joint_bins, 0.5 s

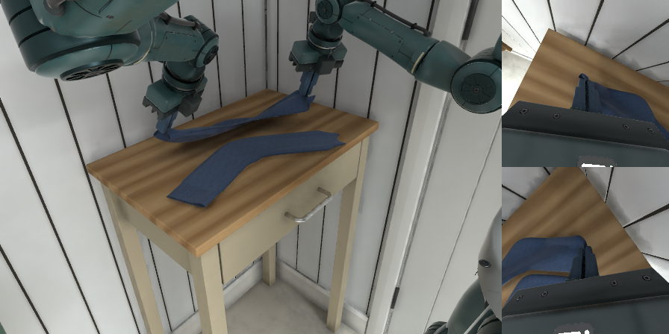R joints 20 4 -2 90 -1 -88 23, 543 -255 875, 38 -8 -92, -35 -93 -6, 3. L joints 66 15 -92 67 37 -62 85, 618 82 877, 54 8 -83, 25 -96 7, 3. Torso joints 493. Base. Camera 8 390 1192, 64 -55 -54, -67 -74 -3

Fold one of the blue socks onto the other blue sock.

115 128 126 153 130 116 125 10 129 147 127 166 128 109 146 13 129 128 128 128
